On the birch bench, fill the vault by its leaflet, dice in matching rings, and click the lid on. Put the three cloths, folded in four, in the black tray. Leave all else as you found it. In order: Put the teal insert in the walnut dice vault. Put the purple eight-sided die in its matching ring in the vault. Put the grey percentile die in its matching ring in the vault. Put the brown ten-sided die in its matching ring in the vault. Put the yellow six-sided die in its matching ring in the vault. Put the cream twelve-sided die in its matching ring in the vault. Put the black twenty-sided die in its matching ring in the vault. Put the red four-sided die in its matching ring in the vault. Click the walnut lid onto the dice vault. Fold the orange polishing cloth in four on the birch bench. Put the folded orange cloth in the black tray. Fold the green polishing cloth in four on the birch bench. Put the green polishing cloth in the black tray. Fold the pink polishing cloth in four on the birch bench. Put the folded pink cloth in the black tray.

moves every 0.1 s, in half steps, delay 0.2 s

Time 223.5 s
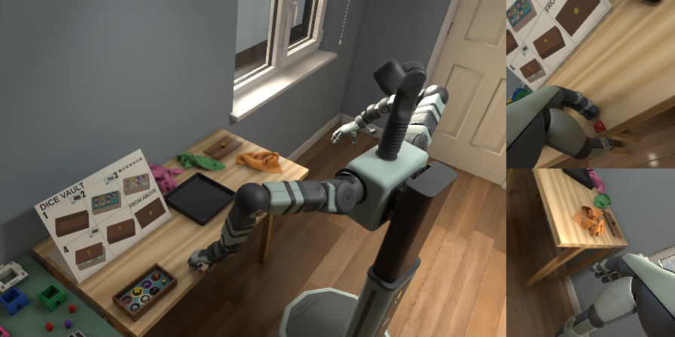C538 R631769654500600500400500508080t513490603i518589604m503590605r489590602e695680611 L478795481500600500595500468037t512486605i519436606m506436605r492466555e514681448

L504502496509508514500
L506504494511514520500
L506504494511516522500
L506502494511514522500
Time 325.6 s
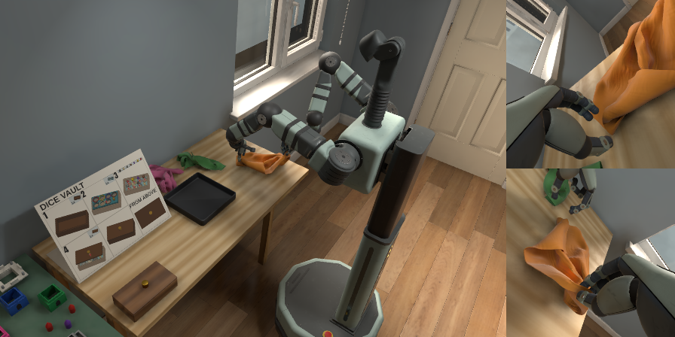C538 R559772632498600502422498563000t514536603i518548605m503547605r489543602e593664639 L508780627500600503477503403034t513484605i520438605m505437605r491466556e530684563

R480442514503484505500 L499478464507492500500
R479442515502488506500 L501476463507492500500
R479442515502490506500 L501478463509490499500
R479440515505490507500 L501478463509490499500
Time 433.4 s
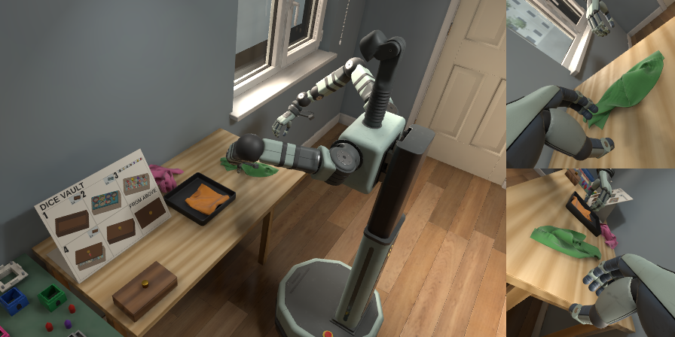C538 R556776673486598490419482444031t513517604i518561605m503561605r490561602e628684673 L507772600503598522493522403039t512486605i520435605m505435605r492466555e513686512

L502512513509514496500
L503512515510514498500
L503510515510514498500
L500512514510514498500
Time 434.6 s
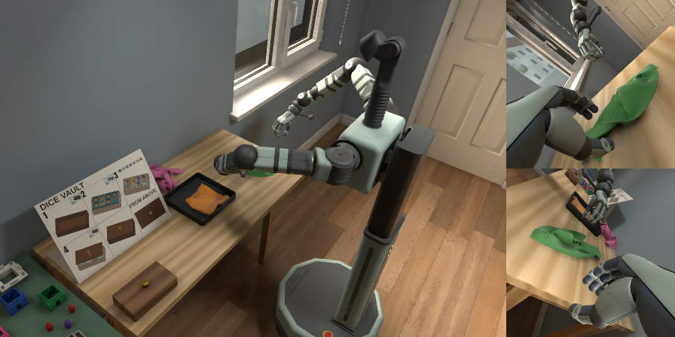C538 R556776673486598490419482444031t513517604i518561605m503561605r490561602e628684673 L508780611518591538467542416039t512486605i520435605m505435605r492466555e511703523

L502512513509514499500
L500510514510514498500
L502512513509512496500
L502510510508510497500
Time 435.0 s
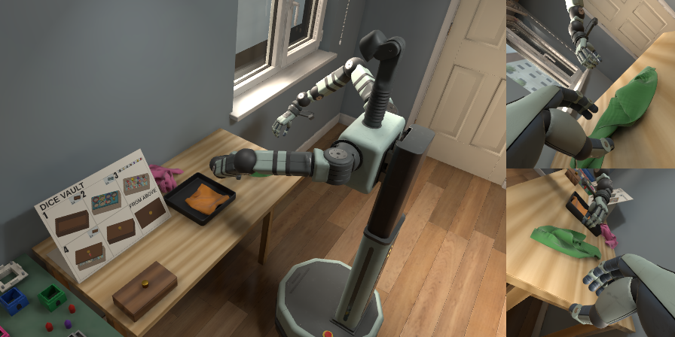C538 R556776673486598490419482444031t513517604i518561605m503561605r490561602e628684673 L508783614524588541459548422039t512486605i520435605m505435605r492466555e512711527

L503506505504506499500
L503502500503504500500
hold
L502498499
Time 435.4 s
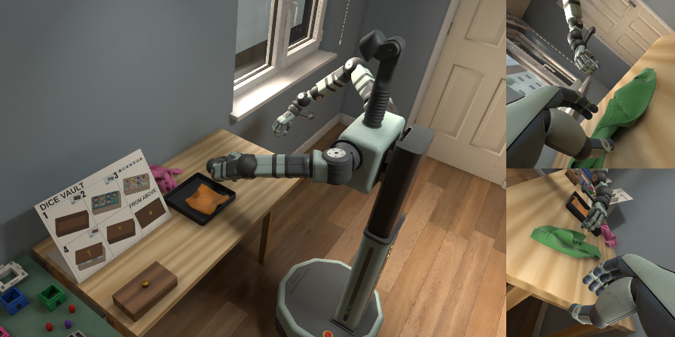C538 R556776673486598490419482444031t513517604i518561605m503561605r490561602e628684673 L508785617529585544454553428039t512486605i520435605m505435605r492466555e514719531

hold
L502498499
L503500500
L505504504
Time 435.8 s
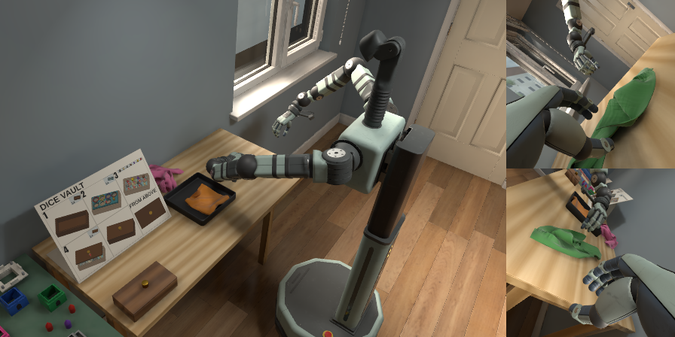C538 R556776673486598490419482444031t513517604i518561605m503561605r490561602e628684673 L508785617529585544454553429039t512486605i520435605m505435605r492466555e514720532

L506506505
L506506505
L506506505
L507506507
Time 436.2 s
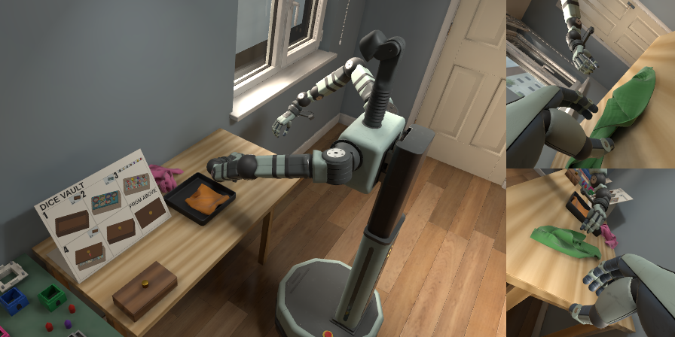C538 R556776673486598490419482444031t513517604i518561605m503561605r490561602e628684673 L509787618529585544454553429039t512486605i520435605m505435605r492466555e515721533

L506506505
L506506505
L506504505
L506504505
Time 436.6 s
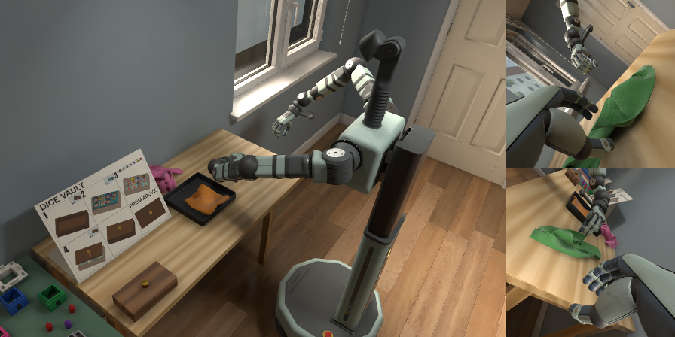C538 R556776673486598490419482444031t513517604i518561605m503561605r490561602e628684673 L510788620529585544454553429039t512486605i520435605m505435605r492466555e516722534

L507504507
L507504507
L507502507
L509502506
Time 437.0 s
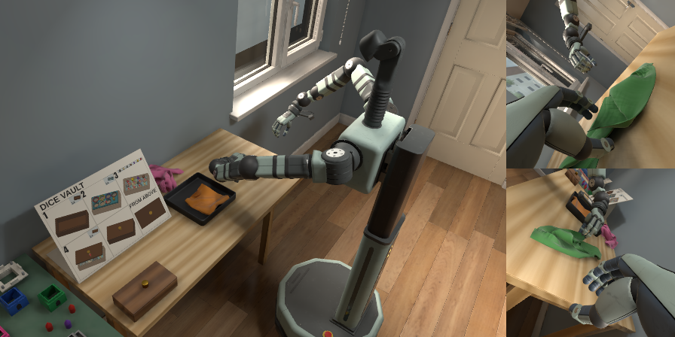C538 R556776673486598490419482444031t513517604i518561605m503561605r490561602e628684673 L511790622529585544454553429039t512486605i520435605m505435605r492466555e517724536

L509500506
L507500507
L507500507
L509500506
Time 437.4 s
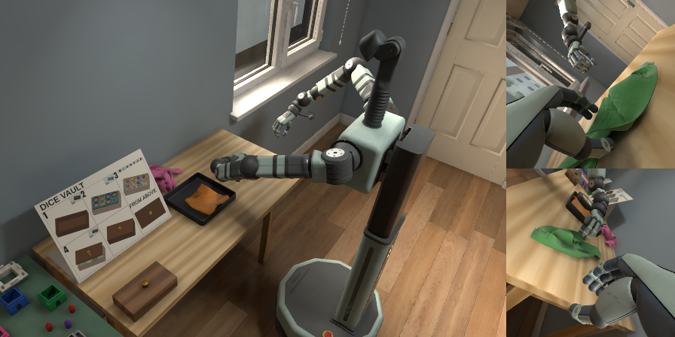C538 R556776673486598490419482444031t513517604i518561605m503561605r490561602e628684673 L512790624529585544454553429039t512486605i520435605m505435605r492466555e517724537

L506500505
L505498504
hold
hold
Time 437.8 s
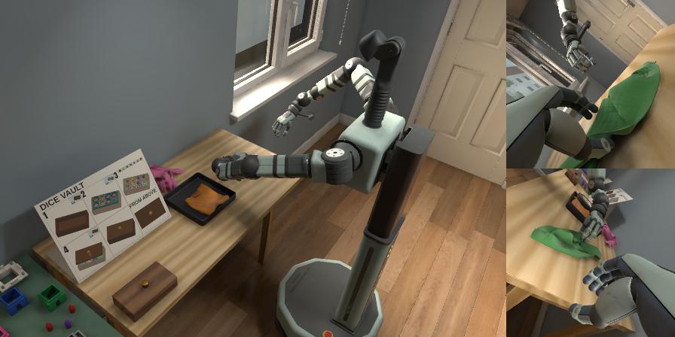C538 R556776673486598490419482444031t513517604i518561605m503561605r490561602e628684673 L513791625529585544454553429039t512486605i520435605m505435605r492466555e518725539

hold
Lt500497500i500502500m500502500
Lt500494500i500505500m500505500
hold
Lt500495500i500505500m500505500
Lt500495500i500505500m500505500
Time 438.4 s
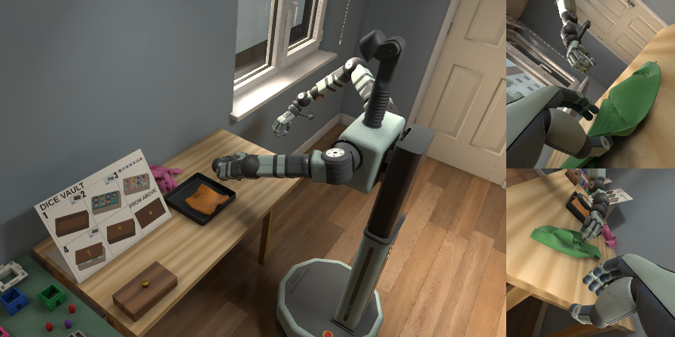C538 R556776673486598490419482444031t513517604i518561605m503561605r490561602e628684673 L513791626529585544454553429032t512483605i520438605m505438605r492466555e518725539

Li500505500m500505500
Lt500495500i500505500m500505500
Lt500495500i500505500m500505500
Lt500495500i500505500m500505500
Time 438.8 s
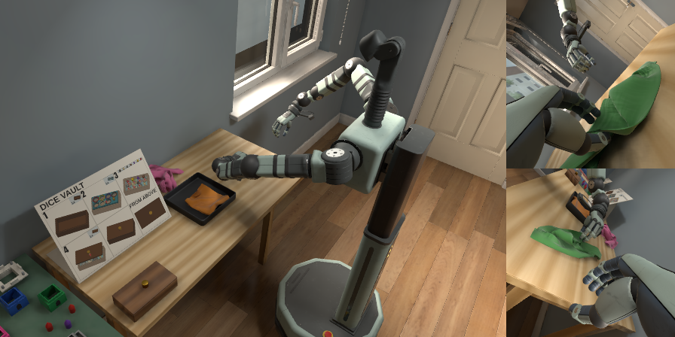C538 R556776673486598490419482444031t513517604i518561605m503561605r490561602e628684673 L513791626529585544454553429021t513478605i520444605m505444605r492466555e518725539

Lt500495500i500505500m500505500
Lt500495500i500505500m500505500
Lt500495500i500505500m500505500
Lt500494500i500505500m500505500
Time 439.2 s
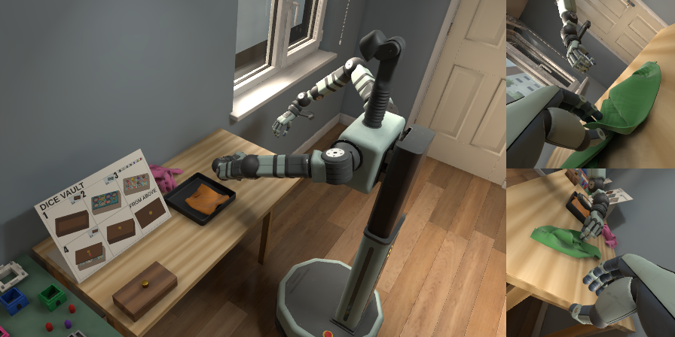C538 R556776673486598490419482444031t513517604i518561605m503561605r490561602e628684673 L513791626529585544454553429009t513472605i520450605m505450605r492466555e518725539

Lt500494500i500506500m500505500
Lt500494500i500506500m500506500
Lt500493499i500507498m500506499
Lm500505499
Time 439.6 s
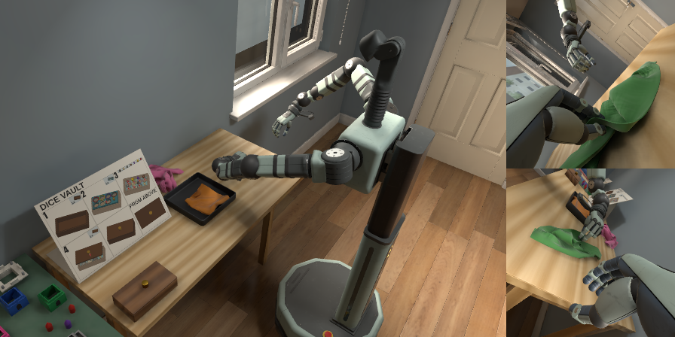C538 R556776673486598490419482444031t513517604i518561605m503561605r490561602e628684673 L513791626529585544454553429000t513467605i520455606m505455606r492466555e518725539

Lt501489497i498505498m500505497
Lt501484494i497507497m499507495r500500498
Lt502480493i496508497m499509495
Lr500500498
Lr500500498
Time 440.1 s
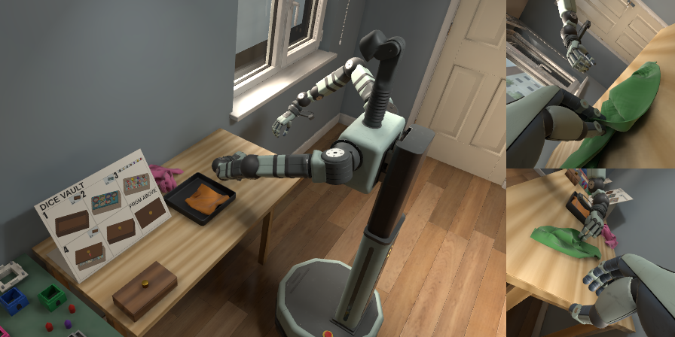C538 R556776673486598490419482444031t513517604i518561605m503561605r490561602e628684673 L513791626529585544454553429000t512466606i521457606m506456606r492466555e518725539

Li497509496r500500498
Lt502481493i498510496r500500498
Lr500500498
Lr500500498
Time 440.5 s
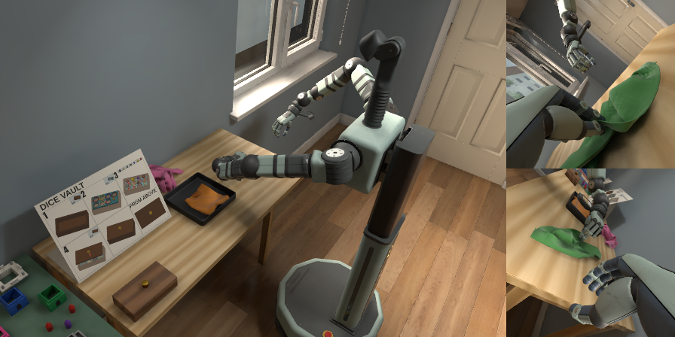C538 R556776673486598490419482444031t513517604i518561605m503561605r490561602e628684673 L513791626529585544454553429000t512465606i520457606m507457606r492466552e518725539

Lr500500498
Lm497510495r500500498
Lr500499498
hold
hold
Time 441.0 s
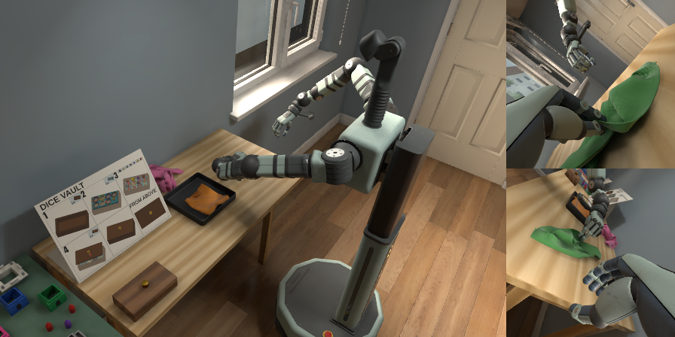C538 R556776673486598490419482444031t513517604i518561605m503561605r490561602e628684673 L513791626529585544454553429000t511465606i522459605m506456607r492466549e518725539

Lr500499499
hold
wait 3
L505484497497496502500
L508466497495492503500
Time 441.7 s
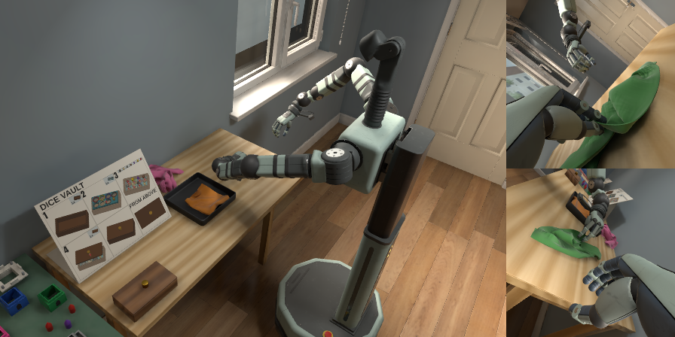C538 R556776673486598490419482444031t513517604i518561605m503561605r490561602e628684673 L513791626529585544454553429000t510464605i521460605m502457606r492464547e518725539

L509450496492488506500
L511442495490486507500
L508438494489484505500
L508442494491484504500e490436475
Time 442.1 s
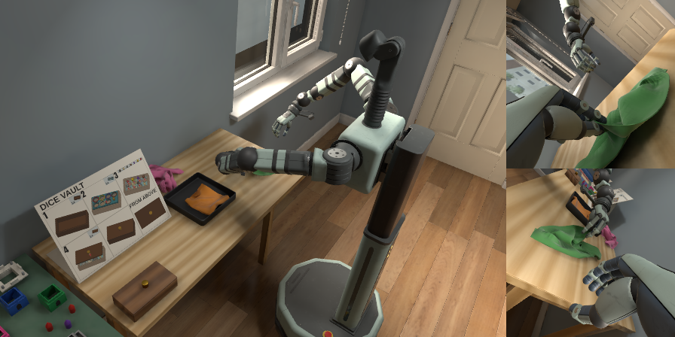C538 R556776673486598490419482444031t513517604i518561605m503561605r490561602e628684673 L514783625524588542457548424000t510464605i521460605m502457606r492464547e514715536

L505446494492484503500
L504450492492482503500
L503454493492480503500
L503456493494480502500
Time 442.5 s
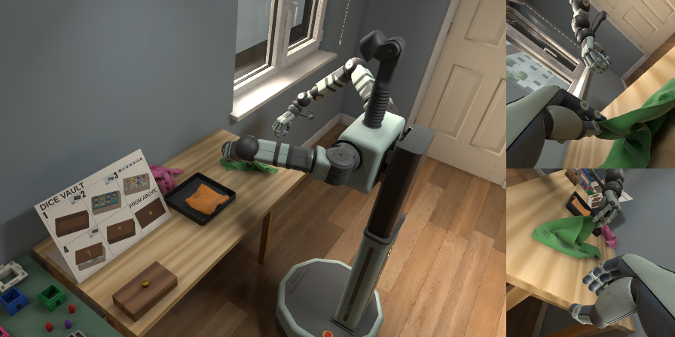C538 R556776673486598490419482444031t513517604i518561605m503561605r490561602e628684673 L515772625516591539466542416000t510464605i521460605m502457606r492464547e512700531

L500458493496480501500
L500460493496478501500
L500460493494478499500
L500460493494478499500
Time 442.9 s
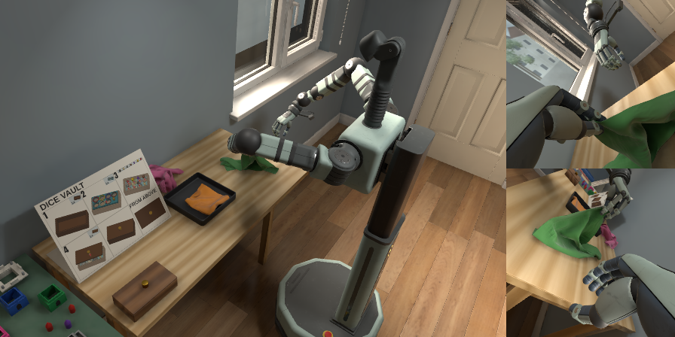C538 R556776673486598490419482444031t513517604i518561605m503561605r490561602e628684673 L515763623510593536478538410000t511464605i521460605m502457606r492464547e512690526

L500460493494478502500
L503460493494478502500
L503460493496480501500
L500460493496480501500
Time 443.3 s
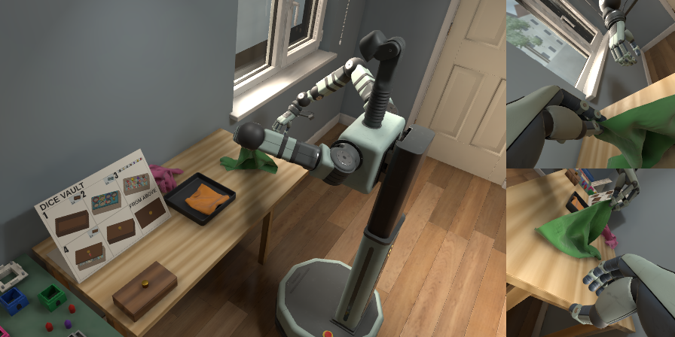C538 R556776673486598490419482444031t513517604i518561605m503561605r490561602e628684673 L515755622503594533493533406000t511464605i521460605m502457606r492464547e514681523

L499460491494478502500
L500460493494478502500
L500460493496478501500
L498458494496478501500m502509495
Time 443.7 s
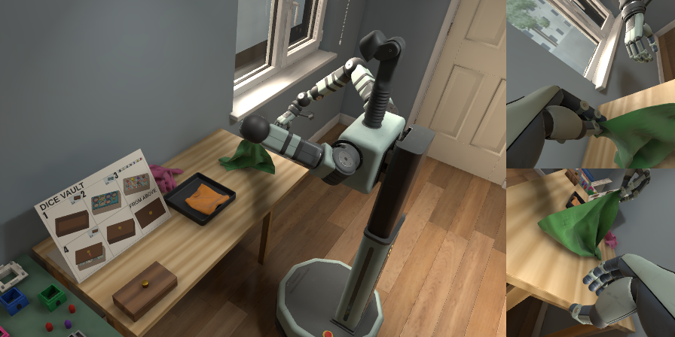C538 R556776673486598490419482444031t513517604i518561605m503561605r490561602e628684673 L514747621498595530508530405000t511464605i521460605m502457606r492464547e516673521

L498460494496478501500e514472502
L498460494497478500500
L497460492497478500500
L497458492497478500500
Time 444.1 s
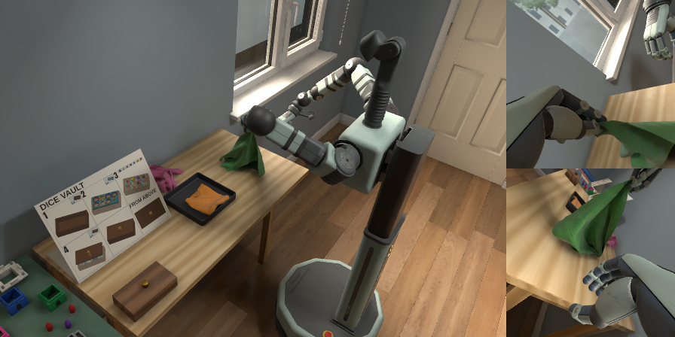C538 R556776673486598490419482444031t513517604i518561605m503561605r490561602e628684673 L514739620493596526524527407000t511463605i522460605m504457606r492464547e520666521

L497458492497478500500
L497458492497478500500
L497458492497478500500
L497458492499478498500
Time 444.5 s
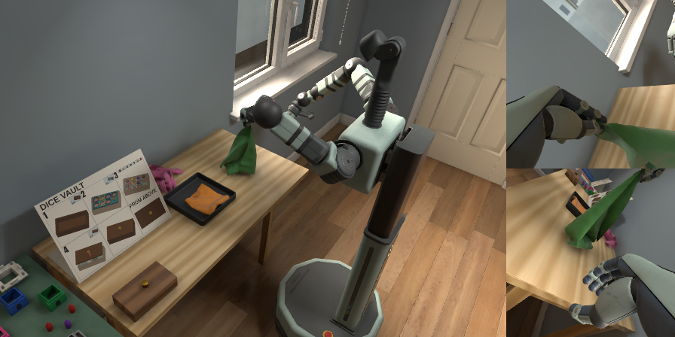C538 R556776673486598490419482444031t513517604i518561605m503561605r490561602e628684673 L512730618490597523539525411000t511463605i522459605m504457606r492464547e524659521

L494458492499478498500
L494458492499478498500
L497458492497478500500
L497458492497476500500
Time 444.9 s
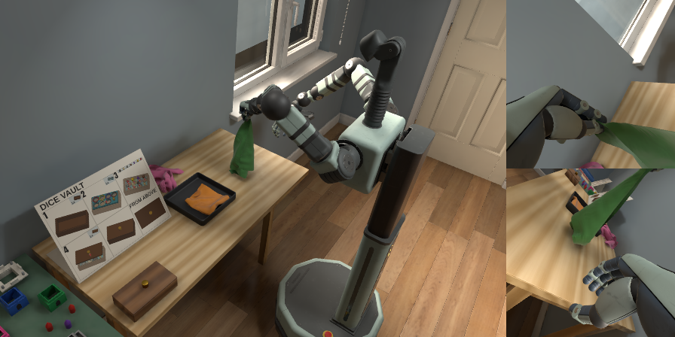C538 R556776673486598490419482444031t513517604i518561605m503561605r490561602e628684673 L511722617488597519553523418000t512463605i522459605m504457606r492464547e530652523

L495458493499476498500
L494460492499478498500
L497468492500484500500
L498478494498488501500
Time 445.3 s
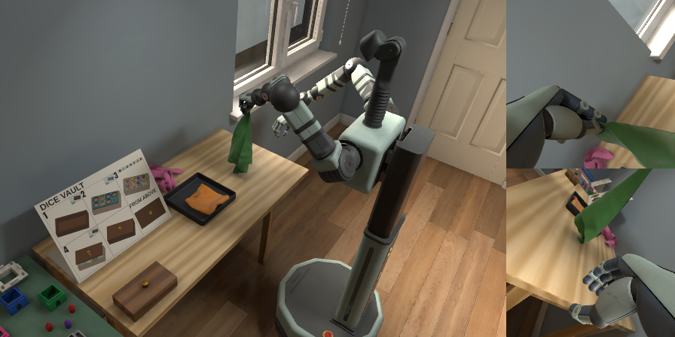C538 R556776673486598490419482444031t513517604i518561605m503561605r490561602e628684673 L510713616486598516566521428000t512463605i522459605m504457606r492464547e536647525

L499488496
L499496496500498500500
hold
hold
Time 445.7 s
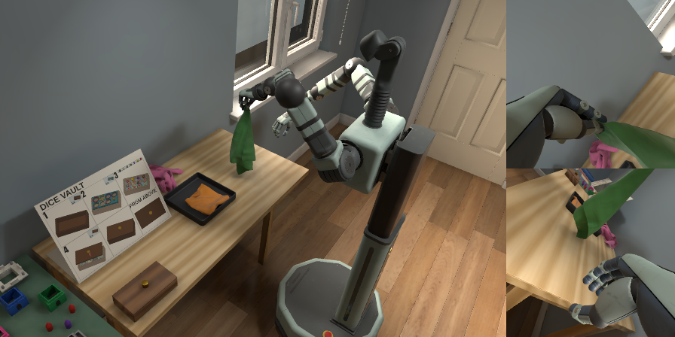C538 R556776673486598490419482444031t513517604i518561605m503561605r490561602e628684673 L509709616484598514571521433000t512463605i522459605m504457606r492464547e540644527

hold
hold
hold
hold
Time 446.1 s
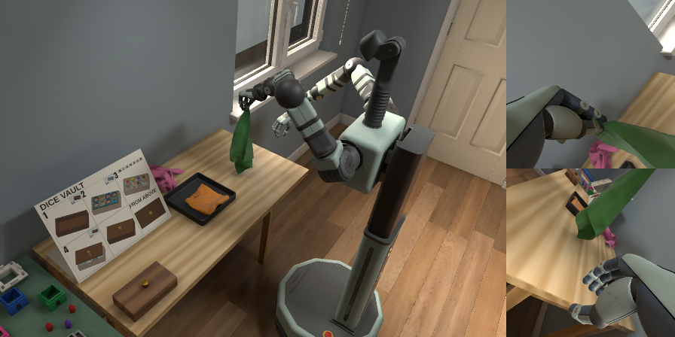C538 R556776673486598490419482444031t513517604i518561605m503561605r490561602e628684673 L509709615484598514571521433000t512463605i522459605m504457606r492464547e540644527

hold
hold
hold
hold
